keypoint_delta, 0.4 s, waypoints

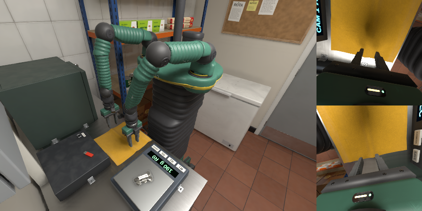R -291 690 739, 0 100 1, -68 1 -73, 44. L -125 691 585, 1 100 0, 67 -1 74, 41. Base. Camera 742, 2 58 82, 100 -4 0

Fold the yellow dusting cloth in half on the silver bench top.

R496501496500500499500500499 L495501497500500499499499499 B500500500
